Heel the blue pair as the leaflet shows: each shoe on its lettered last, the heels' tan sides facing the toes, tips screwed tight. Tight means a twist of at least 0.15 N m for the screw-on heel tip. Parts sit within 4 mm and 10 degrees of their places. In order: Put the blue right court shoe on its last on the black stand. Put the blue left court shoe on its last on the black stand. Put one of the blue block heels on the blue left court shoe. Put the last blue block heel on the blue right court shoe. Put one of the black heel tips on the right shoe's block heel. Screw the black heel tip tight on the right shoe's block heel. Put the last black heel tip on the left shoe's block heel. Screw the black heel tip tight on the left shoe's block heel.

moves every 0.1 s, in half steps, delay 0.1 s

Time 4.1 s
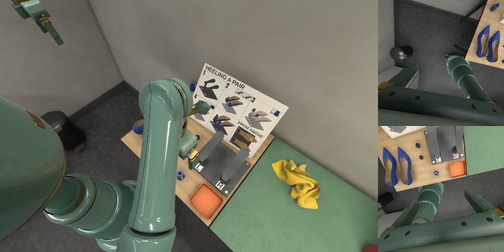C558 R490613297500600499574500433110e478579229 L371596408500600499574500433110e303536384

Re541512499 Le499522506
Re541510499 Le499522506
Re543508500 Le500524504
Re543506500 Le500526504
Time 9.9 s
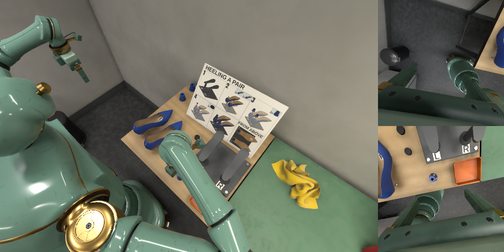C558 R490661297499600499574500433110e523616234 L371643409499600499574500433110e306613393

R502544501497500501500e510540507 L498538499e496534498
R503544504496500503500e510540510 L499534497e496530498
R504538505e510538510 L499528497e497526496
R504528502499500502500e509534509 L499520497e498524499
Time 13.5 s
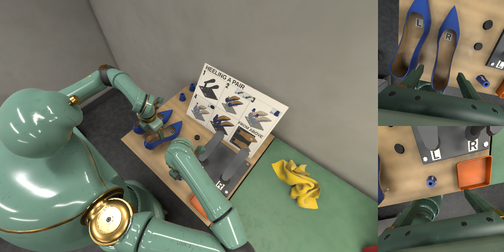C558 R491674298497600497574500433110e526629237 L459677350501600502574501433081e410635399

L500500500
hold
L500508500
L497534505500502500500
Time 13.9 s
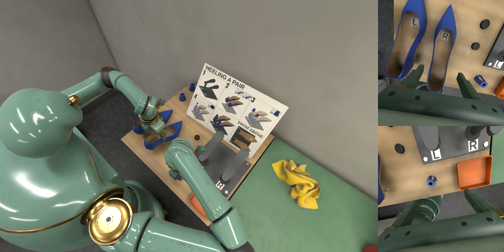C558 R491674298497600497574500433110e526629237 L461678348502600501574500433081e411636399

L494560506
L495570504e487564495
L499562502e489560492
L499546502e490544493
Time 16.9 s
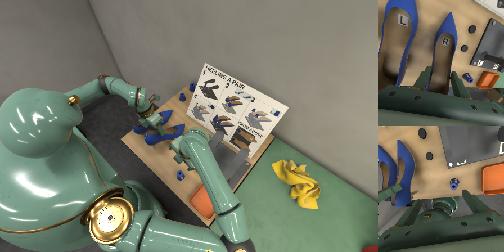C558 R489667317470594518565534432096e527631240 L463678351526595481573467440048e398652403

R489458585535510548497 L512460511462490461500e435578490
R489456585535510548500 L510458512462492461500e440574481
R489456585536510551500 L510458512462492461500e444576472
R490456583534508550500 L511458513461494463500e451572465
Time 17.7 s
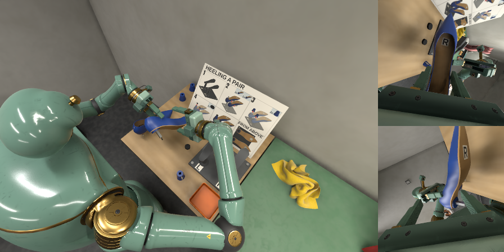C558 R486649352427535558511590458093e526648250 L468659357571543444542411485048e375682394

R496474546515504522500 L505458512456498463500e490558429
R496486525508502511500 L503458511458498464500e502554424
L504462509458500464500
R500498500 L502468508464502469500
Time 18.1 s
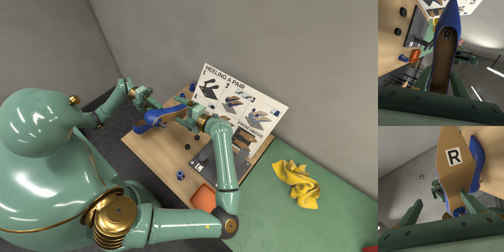C558 R485644360424520561498594466093e525654257 L469651360578504437517403515047e373694380

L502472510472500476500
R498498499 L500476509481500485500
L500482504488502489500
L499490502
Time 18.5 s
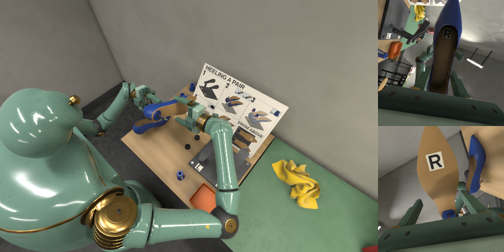C558 R485644360424520562498594467093e525654257 L469646363577482438504405532047e375699371

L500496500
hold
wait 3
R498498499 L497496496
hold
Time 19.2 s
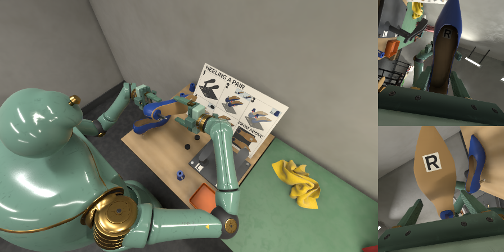C558 R485644360424520562498594467093e525654257 L469645363576479438502406535047e375699370

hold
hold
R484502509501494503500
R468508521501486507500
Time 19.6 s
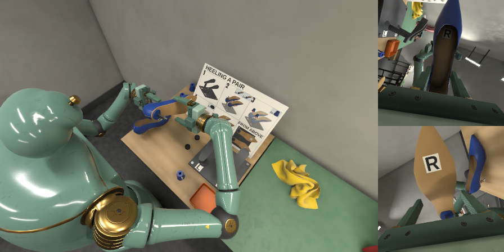C558 R485644360424520562498594467093e525654257 L469645363576479438502406535047e375699370

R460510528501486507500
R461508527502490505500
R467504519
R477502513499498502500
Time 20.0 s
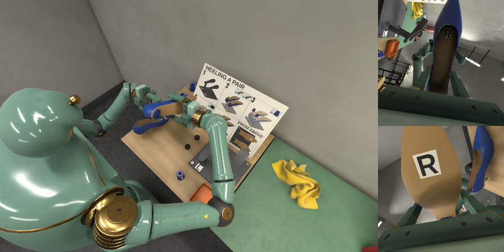C558 R478646366418516555496594467093e523657266 L469645363576479438502406535047e375699370

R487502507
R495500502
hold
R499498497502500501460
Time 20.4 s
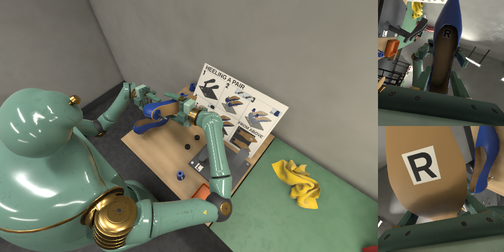C558 R475647368417515554496594466093e522658269 L469645363576479438502406535047e375699370

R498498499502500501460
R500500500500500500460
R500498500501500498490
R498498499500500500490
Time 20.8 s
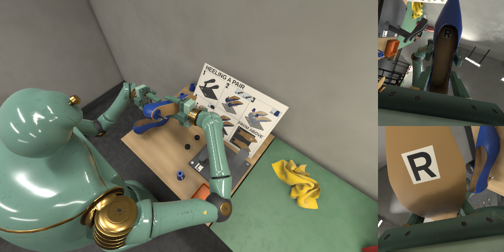C558 R475647367417515554495594467064e522658269 L469645363576479438502406535047e375699370

R498498499500500500490
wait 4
L498500499500500500534
hold
hold
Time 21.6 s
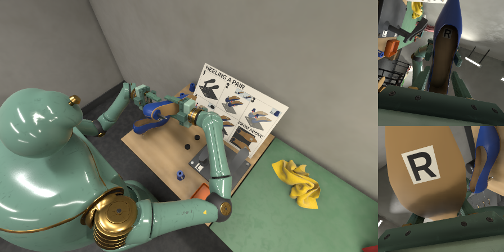C558 R475647367417515554496594467064e522658269 L469645363576479438502406535052e375699370

L501498498
R508498493 L497498501
R523494483 L490500506
R543494471499500497500e502504476 L485504510
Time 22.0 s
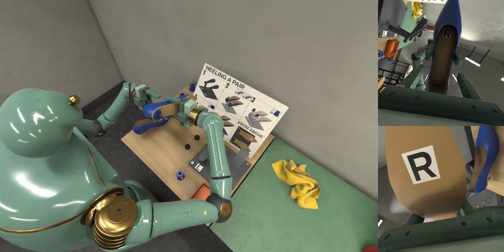C558 R476647367417515554496594467064e522658268 L469645363576479438502406535081e375699370

R558496460497500494500e504500468 L484504512
R567504452493500487500 L483504511
R572512446487500477500 L480504512
R575520440480498465500 L479504514e487502500
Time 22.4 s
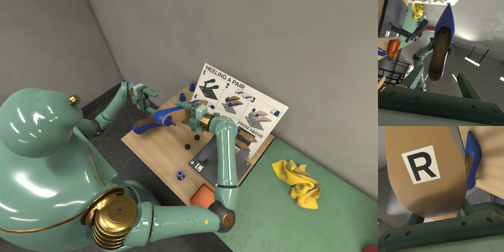C558 R489647358419522554502593464064e523657261 L465646366576479438502406535081e372699371

R575526440476498455500 L480504516
R578528440474498452500 L480504516
R581528439472496451500 L478506515
R581528437470496450500 L476508515502500501500
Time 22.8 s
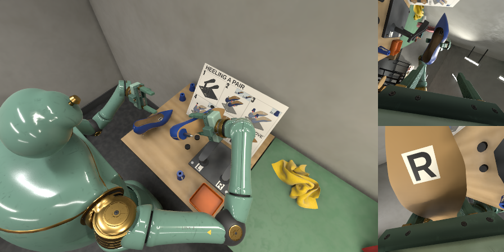C558 R505652345430555546530581449064e527646254 L461647369576479438502406535081e369699372

R581526437471496448500 L477510513506500506500
R582524435471496448500 L478516511516498513500
R584522436470496450500 L479522509525498520500
R584522436470496450500 L481526506535500528500e469464558
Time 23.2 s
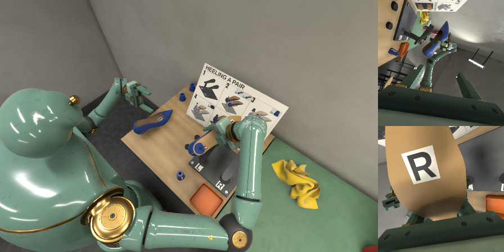C558 R522658332454584529556553437064e528636250 L456650372577489438508404527081e363698375

R585520434470496450500 L482532504542500536500e472452569
R581518437471496453500 L482536499547500539500
R577516441473496458500 L483538498549502540500
R565512451478496465500 L484538496548504542500
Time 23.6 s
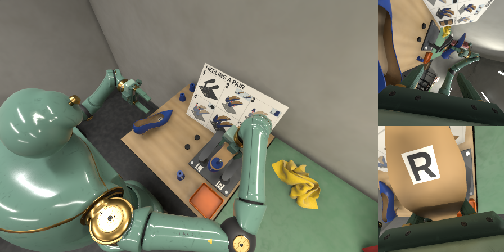C558 R537662320481597511570522432064e528631248 L453656372576522439529404501081e357688389

R548508462485498476500 L485538494548504542500e513428564
R528504477491498486500 L485536494546506541500e528430554
R513500489 L487534495546508541500e539426550
L487532495545508542500e550420547
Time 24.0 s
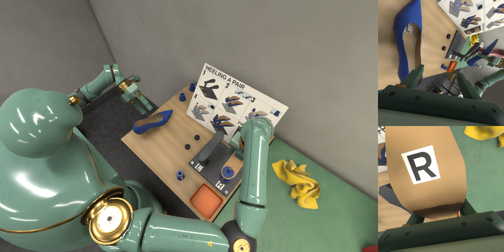C558 R548665312499600499573500432064e528630246 L450666371558567454558426465081e359673403

L484530496544508544500e561418539
R498498499 L483526498543510543500
L485522499542512545500
L485518499538510543500
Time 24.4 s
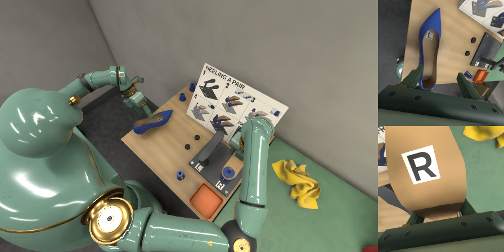C558 R548665312499600499573500432064e528630246 L447672371530593478572463442081e370656411

L487514500535508537500
L489512499526506528500
L491510495515506519500e535474494
L494508494508504511500
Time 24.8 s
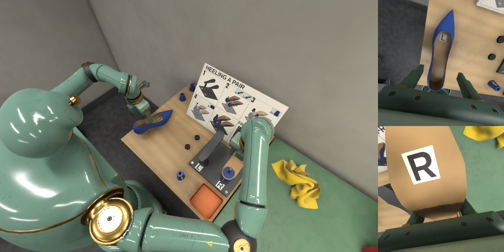C558 R548665312499600499573500432064e528630246 L445676371506600499574495433081e384640412

hold
hold
hold
R495518497 L498528499
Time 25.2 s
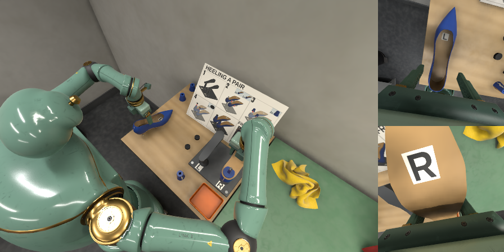C558 R548665312499600499573500432064e528630246 L444676370502600501573499432081e386639412

R494542494 L497558501
R496556495 L497574501501498503500
R497556496498502499500 L499570502e491564486
R498546499 L500556500500500500500
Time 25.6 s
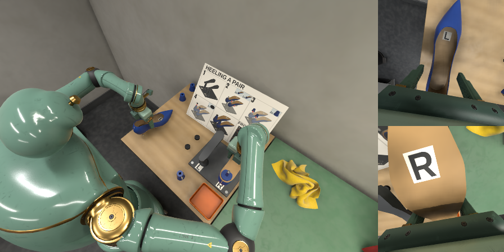C558 R547674311499600499573500432064e528633244 L444689371501600501574500432081e385646411

R498534499500500500500 L500536500501500498460
R498524499 L498518499501500498460
R498516499 L498504499500500500460
R500506500 L500498500500500500490
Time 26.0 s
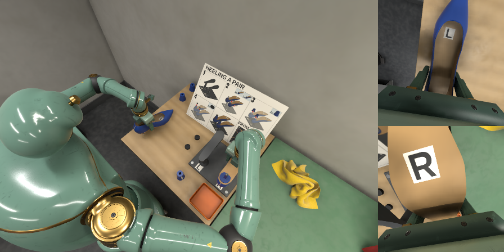C558 R547681311499600498573499432064e527637243 L444695371502600501574500432057e384655409

L499500502500500500490
L500502500500500500490
hold
L500502500
hold
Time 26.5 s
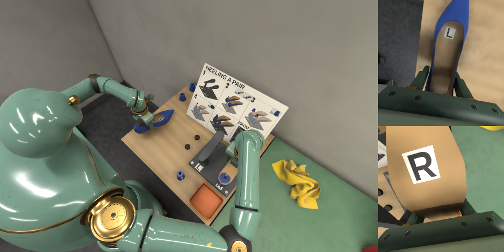C558 R547682311500600499573499432064e527638243 L444695371502600501574499433056e383655409

hold
hold
hold
R500500500
hold
hold
R500502500499500502529
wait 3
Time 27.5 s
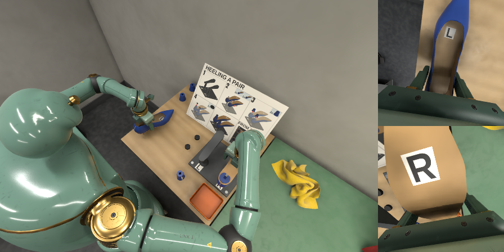C558 R547682311499600499573500432093e527638243 L444695371502600501574499433056e383655409

R500484500 L500498500
R500458500 L500492500
R496430503502500501500 L500484500
R489410508503500504500 L498476499
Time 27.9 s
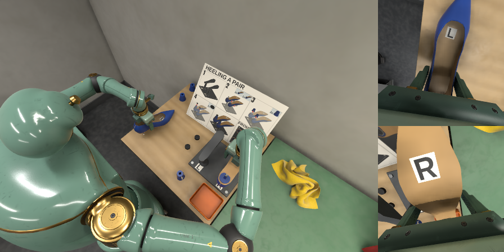C558 R548678311499600498573500432093e528636244 L444695371501600501574500433056e384654409

R473408522510502512500 L498472499
R450420539517506523500 L500468500
R428440554527508535500 L504464497497500496500
R414460563534508543500 L507462495494498490500
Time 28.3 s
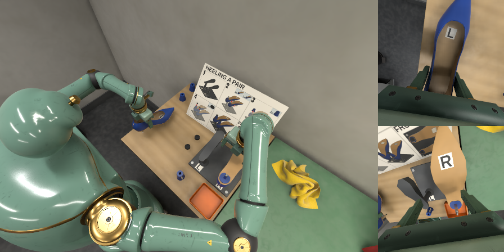C558 R540659317487599508570515430093e528628246 L444688371502600501574499432056e385649410

R407472568535508548500 L513462493487496482500e483510502
R405478572536510551500 L518462492479494475500e473528499
R404480573537510554500 L523462492473494470500e466542495
R405480572537508554500 L526462489467492464500e462554491
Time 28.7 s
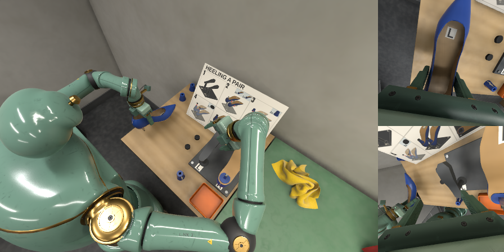C558 R521653332457584534553554435093e528631248 L447680369516598489575481436056e381650411

R406478570537506554500 L529462488464490460500e458564484
R409476569535506553500 L529460488463490460500e462566477
R411476568535506553500 L529458488460492460500e465568472
R413478565532506551500 L529458488460492460500e471568466
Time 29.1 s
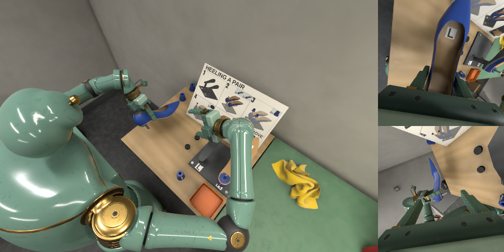C558 R501648347433551554524584451093e528641250 L454672367543584466568445451056e373662408

R421480558527504542500 L529458488459492462500e479568459
R436484547519504528500 L526456489459494462500e484566453
R458490532511502517500 L525456491459494462500e492566448
L525454491458494464500e499566443
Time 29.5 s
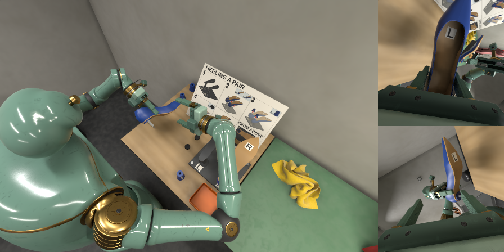C558 R488645358425524561501593464093e525653255 L459664365563559449553420472056e369677400

R496500503 L525456491458496464500
L523456492456498463500
L520458493455498465500
L516460495457500466500e524550422
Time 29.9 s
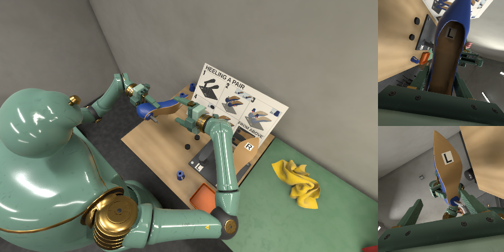C558 R485644360424520562498594466093e525655257 L465654363576517438527404506056e369689387

L514464496462500468500
L511470497469500474500
L508476498476500481500
L508480498484502487500
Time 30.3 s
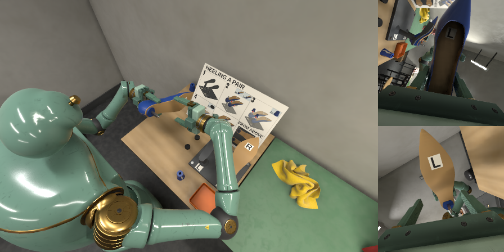C558 R485644360424520562498594466093e525655257 L468647363577485437506405531056e374698373

L505486498490502493500
hold
R498498499
hold
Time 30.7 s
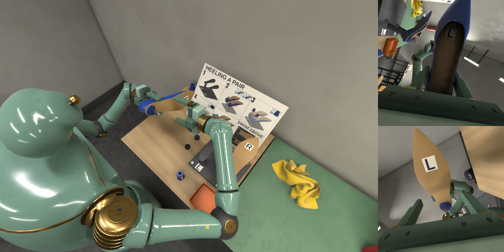C558 R485644360424520562498594466093e524655257 L469645363575477438502407537056e376699369

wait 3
R498498499
hold
hold
R477506522501500498500
R456512544502498496500
R442514557502498496500
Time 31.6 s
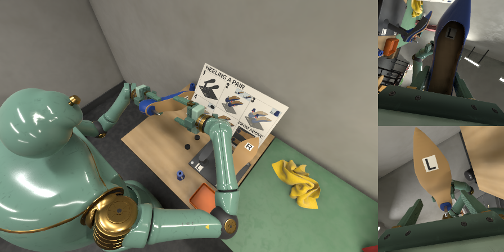C558 R484645361424520562498594466093e524655259 L469645363575478438502407536056e376699369

R439514554502498496500
R450512539
R466508525
R483504511
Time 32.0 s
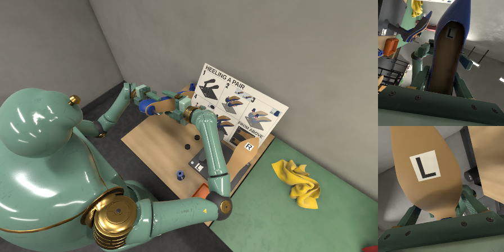C558 R472648372423521561501595467093e522658270 L469645363575477438502407537056e376699369

R494500503
hold
R498498499500502500460
R498498499500502500460
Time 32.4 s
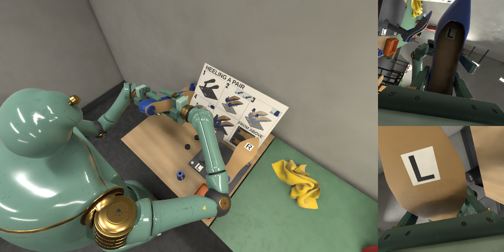C558 R470649374424521561501595467093e522658272 L469645363575478438502407537056e376699369

R499498497500500500460
R501498498500500500490
R500498500500500500490
R500498500502500501490
hold
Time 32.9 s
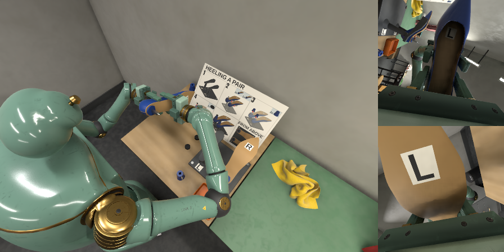C558 R470648374424522561500594467064e522658272 L469645363575477438502407537056e376699369

hold
R499498497500500500500
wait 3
L498498499500500500525
hold
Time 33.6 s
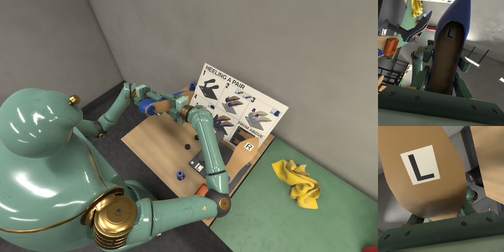C558 R470648374424521561500595467064e522658272 L469645363575478438502407536056e376699369

hold
hold
R505498496 L496500503
R514494487 L490502506
R526492477 L486504509
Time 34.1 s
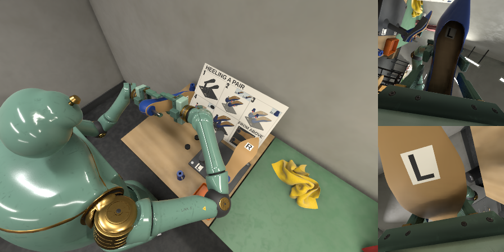C558 R470649374424521561500595468064e522658272 L469644363575478438502407536081e376699369

R535492469499500497500 L483504511
R545496463496498491500 L482504513501500498500
R553504460491498484500 L481504515
R557514458482498474500 L478504515e486502501
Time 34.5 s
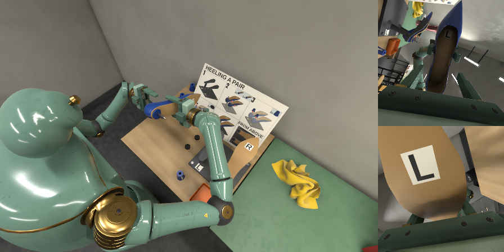C558 R476647368424523561502594467064e524656265 L466646365575478438502407536081e373699370

R558522456475498462500 L478504515e486502501
R561526453472496455500 L477506517e482500504
R561528453469496452500 L479506518e481498506
R563528454469496452500 L481508519505500503497e481494515
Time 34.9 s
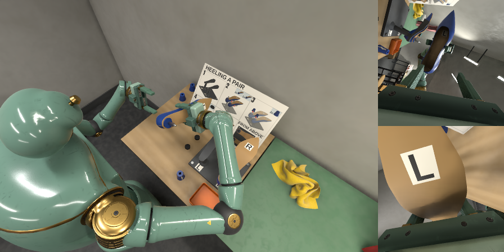C558 R490652358433551554526584453064e527645260 L461647369575477438502407536081e369699371

R567528452467496451500 L482510520512500507500e481488526
R567526452466494453500 L488514523523498512497
R565524451466494453500 L493516526533498520500
R565524451466494453500 L500520525543500525500
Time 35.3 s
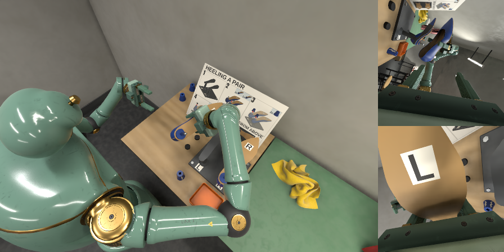C558 R504658348454581536553558438064e529634259 L458649374576487437506404528076e365697376

R568522450466494453500 L507522524552502530500
R564518453467494455500 L512522524555504532495e511430581
R557514458467494460500 L513520523557506533500e524424574
R545510467474494468500 L514520521555508532500e532418567
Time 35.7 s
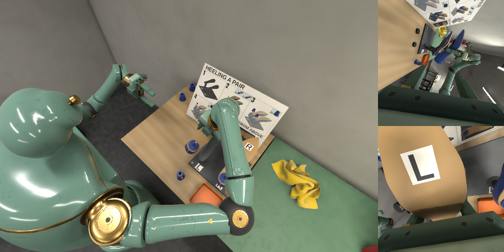C558 R516662339478596516568527432064e529626260 L459654378575520437523403498071e364684393

R533506477483496477500 L515518524555510534500e539414559
R519502485491498486500 L515516524554512536495e548412551
R508500493496500495500 L513514523554514536500e553410540
L513514523551516536500e556410530
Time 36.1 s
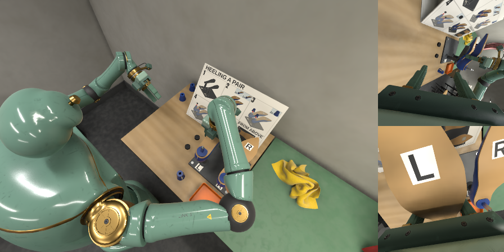C558 R525665332499600500573501432064e529623262 L462659384558565451546424454066e373667406

L511512522550518538500e562410520
L509510521547520539500e563410509
L507506520546522541500e564410500
L504504518540520540500e561420492
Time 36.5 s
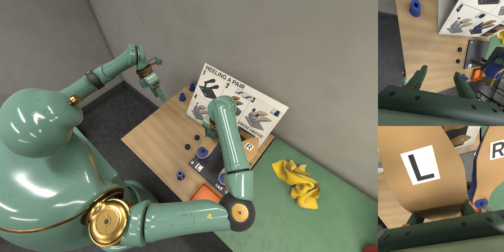C558 R525665332499600499573500432064e529623262 L465662389531591474553460425066e385648410

L504504518534518534500
L506502514524514527500
L506502510517508518500
L503500506509504509500
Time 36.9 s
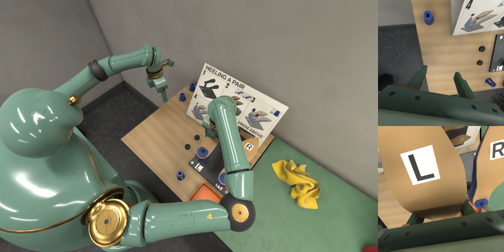C558 R525665332499600499573500432064e529623262 L466663393504600495548494412066e397633408

L501498503504502502500
hold
hold
hold
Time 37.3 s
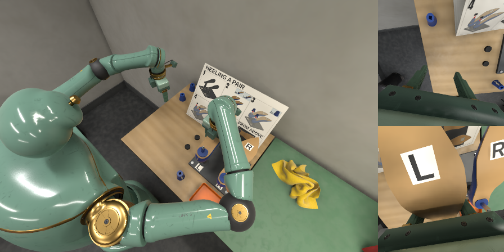C558 R525665332499600499573500432064e529623262 L467663394500600500546500411066e399631407

R496514498
R495532497
R496542498
R498544499502500501500
